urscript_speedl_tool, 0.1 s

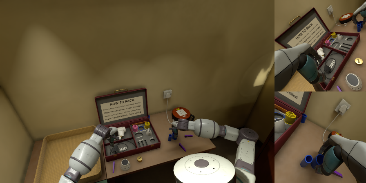R 308 1185 1032, 1 100 -1, -3 1 100, 46, tips 21 24 153, 29 91 155, 6 91 154. L -207 1021 825, -1 100 0, -17 0 -99, 47, tips 21 -24 154, 30 -91 155, 6 -92 154. Base. Camera 1249, -2 57 82, 100 3 0

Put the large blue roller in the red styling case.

speedl(in_tool([0.000, 0.000, 0.000, 0.00, 0.00, 0.00]), a=5) # right
rq_move(172) # right
set_thumb([0.001, 0.012, 0.000]) # right
set_index([0.000, -0.014, 0.000]) # right
set_middle([0.000, -0.014, 0.000]) # right
speedl(in_tool([0.000, 0.000, 0.000, 0.00, 0.00, 0.00]), a=5) # left
rq_move(154) # left
set_thumb([0.000, 0.000, 0.000]) # left
set_index([0.000, 0.000, 0.000]) # left
set_middle([0.000, 0.000, 0.000]) # left
set_base([0.000, 0.000, 0.00])
